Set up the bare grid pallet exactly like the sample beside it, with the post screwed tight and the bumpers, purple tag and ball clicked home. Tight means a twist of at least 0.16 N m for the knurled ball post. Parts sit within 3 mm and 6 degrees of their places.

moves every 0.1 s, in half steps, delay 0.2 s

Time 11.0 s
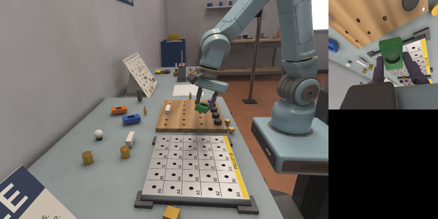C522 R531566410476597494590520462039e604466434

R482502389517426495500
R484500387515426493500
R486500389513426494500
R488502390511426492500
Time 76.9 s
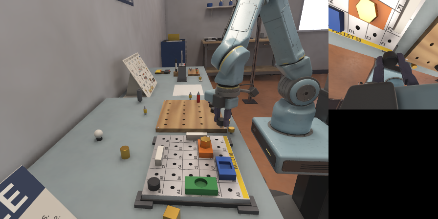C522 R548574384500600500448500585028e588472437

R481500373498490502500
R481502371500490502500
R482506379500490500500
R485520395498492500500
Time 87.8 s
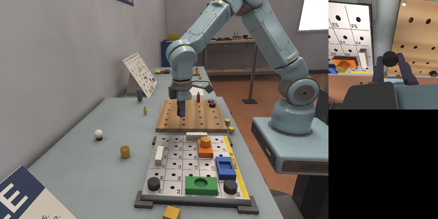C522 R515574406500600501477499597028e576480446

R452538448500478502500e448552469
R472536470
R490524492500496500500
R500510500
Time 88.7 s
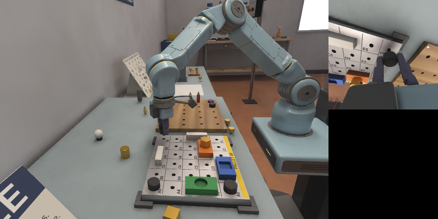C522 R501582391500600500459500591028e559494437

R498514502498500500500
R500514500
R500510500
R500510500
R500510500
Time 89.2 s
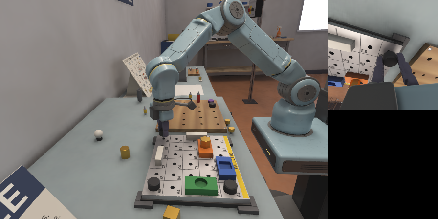C522 R501584392500600500459500591028e558495438

R500508500
R500510500
R500512500
R500510500
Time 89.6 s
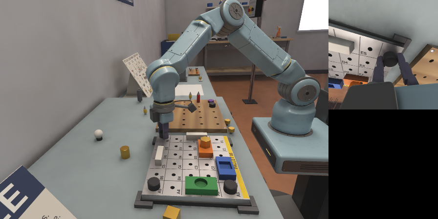C522 R501586391500600500459500591028e557496438

hold
hold
R500508500
R500514500
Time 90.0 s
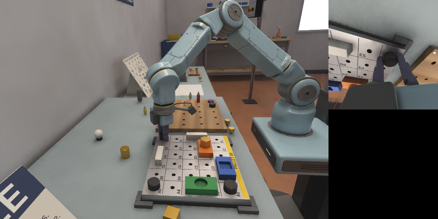C522 R501588391500600500458500591028e557497437

R500520500
R500524500
hold
hold
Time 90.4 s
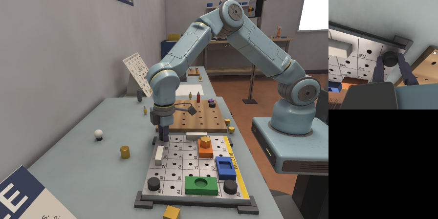C522 R501588391499600500459500591028e557497437

R500516500
R500508500
R500500500
R500494500
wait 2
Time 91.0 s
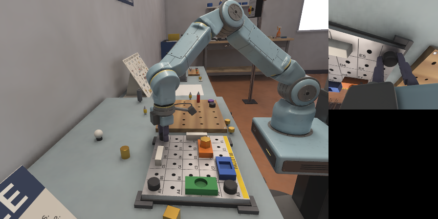C522 R501588391499600500459500591028e557497437

R500496500
R500500500500500498510
R500500500500500498507
hold
hold
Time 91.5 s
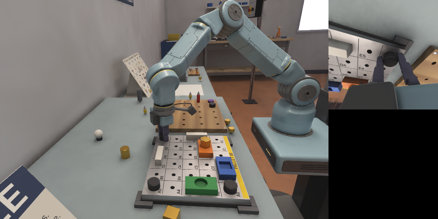C522 R501588391500600500458500591034e557497437

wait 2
R500500500
R502496498
R502482498
R502466502
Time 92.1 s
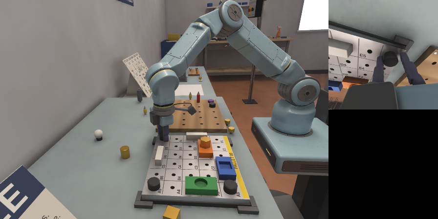C522 R501588391501600500459500591035e557497437

R510450512500502500500
R521442529500506500503
R543456555500512500500
R561480578500518500500e560448550
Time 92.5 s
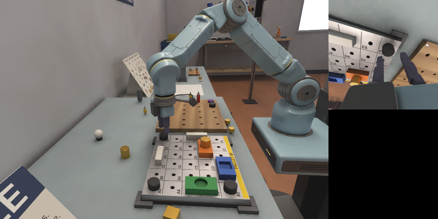C522 R503579393500600500460500592035e560493438

R569494589500520500500e565450553
R572500593500520500500
R572500593500520500500
R572500595502520500500
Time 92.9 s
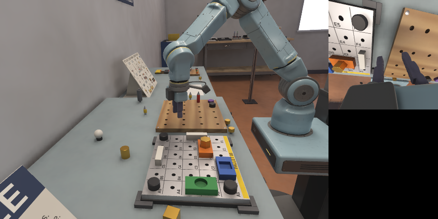C522 R516575410500600500472500596038e573482448

R572500595502520498500
R572500593500520498500
R572500595500520500500
R572500595500520500500
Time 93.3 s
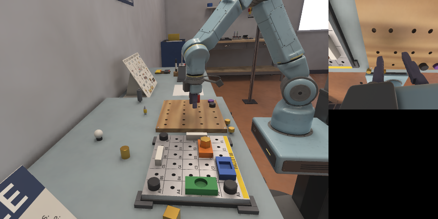C522 R532575431500600500488500599038e589473454

R572504595500520500500
R569508589502520500500
R559522577502518500500
R541536558500512500500e503504528
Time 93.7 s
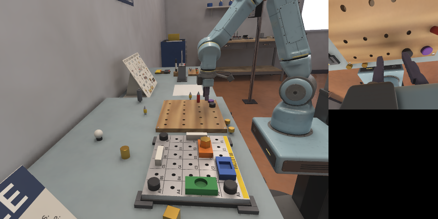C522 R548575453499600500504500600038e605467456

R522536533500506498500
R510524510
R500510500
R500504500
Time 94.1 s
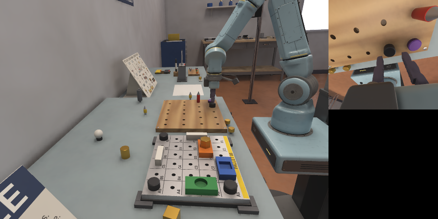C522 R556582463500600500512500599038e608467461

hold
hold
hold
R500510500
R500520498
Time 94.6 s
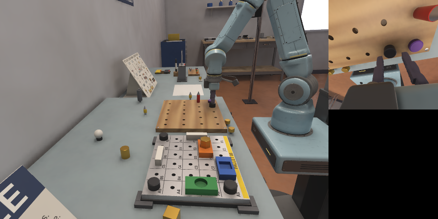C522 R556583463500600500511500599038e606467461

R500528498
R500528500
R501520504
R501512506
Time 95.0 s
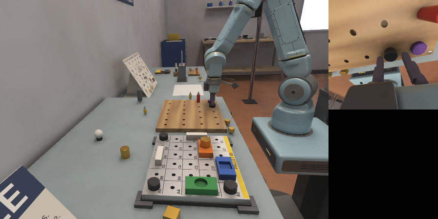C522 R556587463500600500511500599038e603469463

hold
hold
R500500500500500502483
hold
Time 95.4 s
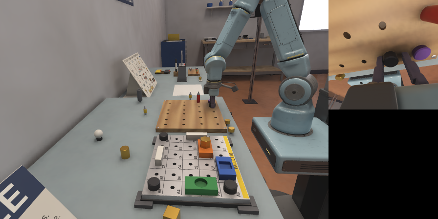C522 R556590463500600500511500599038e600470465

hold
hold
hold
hold
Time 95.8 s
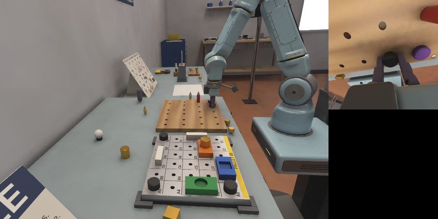C522 R556590463499600500511500599029e601470464

R500500500500500500490
hold
hold
hold
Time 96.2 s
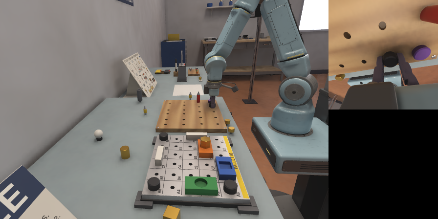C522 R556590463499600500511500599028e601470464

hold
R500480500
R499458494
R496440468500492500500
R491430439500480498500
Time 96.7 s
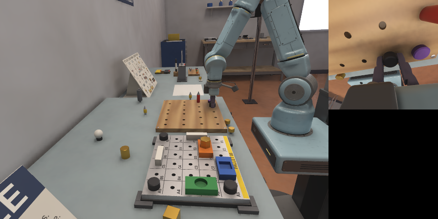C522 R556588464499600500511500599028e602469464

R489446404500470498500
R484472381500464500500
R483490371500462500500
R482498369498460500500
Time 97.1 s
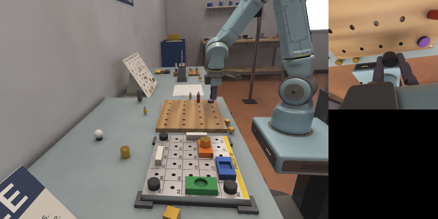C522 R554575451500600500498500600028e611465454

R481502371498460500500
R481502371500460500500e439520487
R481502371500460500500
R481504373498462500500
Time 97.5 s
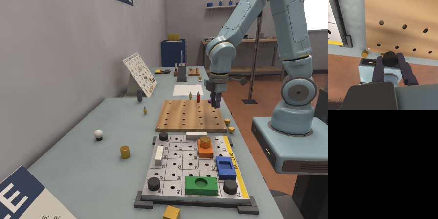C522 R551574422500600500468500595028e604466448

R484520389498468500500
R488536411500472500500
R490538447500484500500
R496528480498494500500
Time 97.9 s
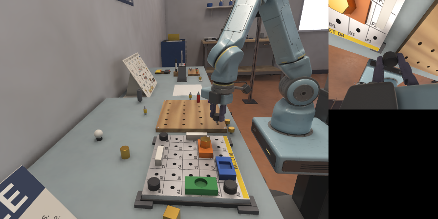C522 R547576395500600500443500582028e589472442

R500514500
R500504502
hold
hold
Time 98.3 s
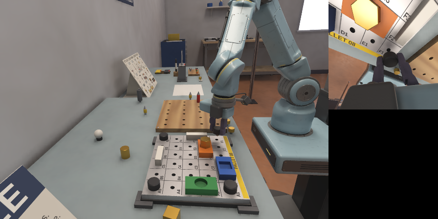C522 R546582388500600500437500577028e581476438

hold
R500508498
R500514498502500500500
R500514498
R500510500
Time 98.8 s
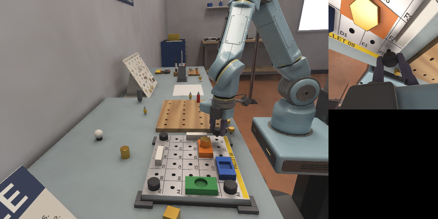C522 R546583388500600500437500577028e581476438

R498508502
R500508500
R500510500
R500510500
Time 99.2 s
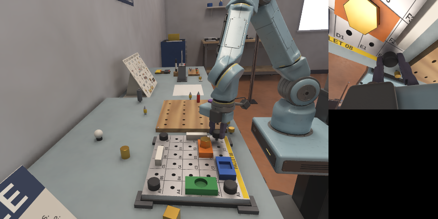C522 R546585388500600500437500577028e579477437

R500510500
R500508500
R500506500
hold
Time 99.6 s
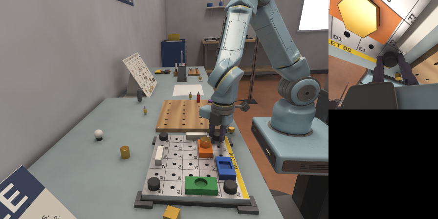C522 R546587387500600500437500577028e578478436

hold
R500508500
R500514500
R500518500
R500522500
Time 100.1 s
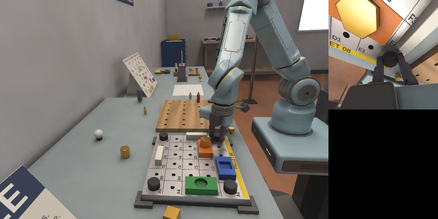C522 R546588387499600501437499577028e577478436

hold
hold
R500516500
R500508500
R500500500
